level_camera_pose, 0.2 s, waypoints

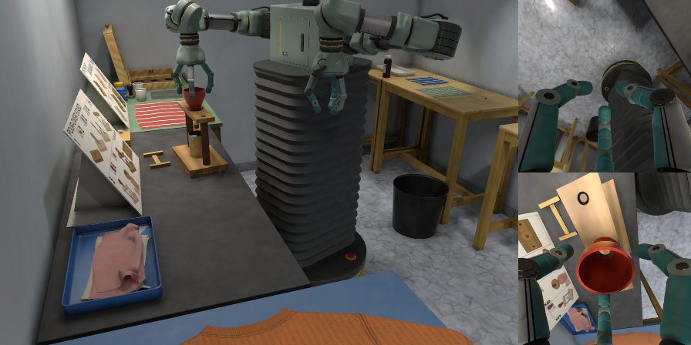R -216 355 1394, 1 100 -1, 90 -1 -43, 89, tips 0 -53 147, 46 26 147, -46 26 146. L 182 338 1144, 0 100 0, -100 0 -3, 36, tips 0 26 147, 23 -14 147, -22 -13 147. Base. Camera 607, 0 42 91, 100 1 0
R446589598501600499590499457089t500500500i500500500m500500500 L546584536500600500400500497036t500500500i500500500m500500500 B500500500

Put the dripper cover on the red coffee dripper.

R446584599501600499590499457076t500509500i492496500m508496500
